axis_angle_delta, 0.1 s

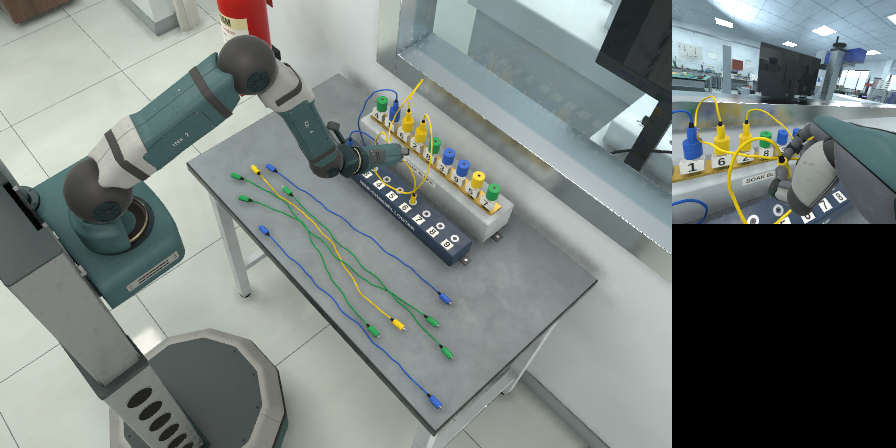R 691 -127 983, 56 26 -79, 66 -71 23, 3, tips 18 34 106, 18 59 108, 6 45 63. Base. Camera -70 -766 2125, 38 42 -82, 73 -68 -1

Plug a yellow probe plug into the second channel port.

position: 1.0 5.2 -0.4; rotation: 0.94 -0.33 -0.05 9.2; gripper: 0.0; thumb: 0.0 0.2 -0.1; index: 0.1 -0.5 -0.3; middle: 0.0 0.0 0.0
base: 0.0 0.0 0.0
